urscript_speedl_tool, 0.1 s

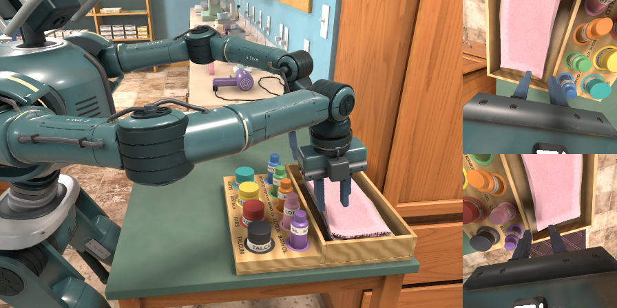R 185 405 593, 13 99 6, 99 -14 9, 35. L 168 405 802, 15 98 -9, -98 14 -10, 35. Base. Camera 522, -1 45 89, 100 2 0

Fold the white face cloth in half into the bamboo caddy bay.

speedl(in_tool([0.066, -0.038, -0.111, -0.04, 0.03, 0.00]), a=5) # right
rq_move(168) # right
speedl(in_tool([-0.051, 0.034, -0.117, 0.05, 0.02, 0.00]), a=5) # left
rq_move(167) # left
set_base([0.000, 0.000, 0.00])
